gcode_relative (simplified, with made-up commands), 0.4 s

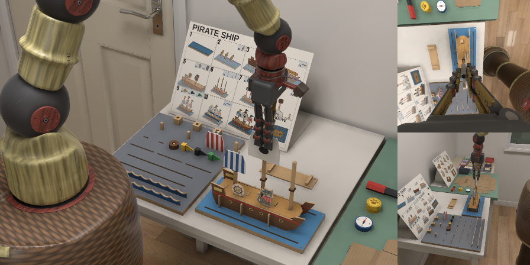R 541 -166 245, 0 1 -100, -98 -20 0, 15. Base. Camera -508 -922 1207, 59 55 -59, 67 -74 -2

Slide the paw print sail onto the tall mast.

G91 G1 X0.0 Y0.2 Z-46.9 A0.0 B0.0 C0.0 S10.1
